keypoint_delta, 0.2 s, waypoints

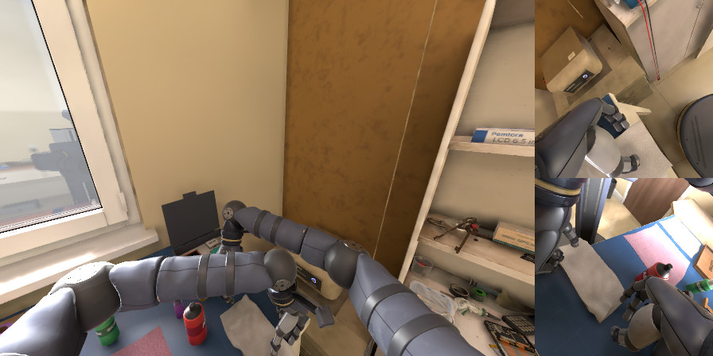R -93 475 387, 16 98 14, -42 20 -88, 28, tips 15 20 124, 21 78 125, 5 48 120, -10 38 59, -21 37 54. L 41 505 273, -31 91 -29, -66 -42 -62, 45, tips 15 -10 124, 21 -69 125, 4 -72 124, -10 -38 58, -21 -38 54. Base. Camera 1307, 0 33 95, 100 0 0

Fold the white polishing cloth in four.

R500500500499502497502500505t500500500i500500500m500499500r500500500l501500500 L500501500494497494507505507t500500500i501488501m499491503r500500500l501500500 B500500500
